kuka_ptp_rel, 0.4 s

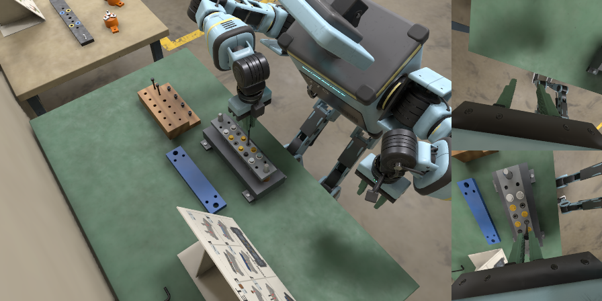R joints 153 18 -97 96 -60 90 -8, 453 -35 198, 0 0 -100, -99 11 0, 10. L joints 145 73 -85 126 112 -108 57, 371 333 173, 0 1 -100, 0 -100 -1, 42. Torso joints 342. Base. Camera 916 437 1028, -35 -44 -82, -76 65 -3

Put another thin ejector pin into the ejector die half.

R: PTP_REL {A1 -1.26, A2 -0.19, A3 -0.80, A4 1.05, A5 -1.27, A6 -1.12, A7 0.71}
R: GRIP(0.0)
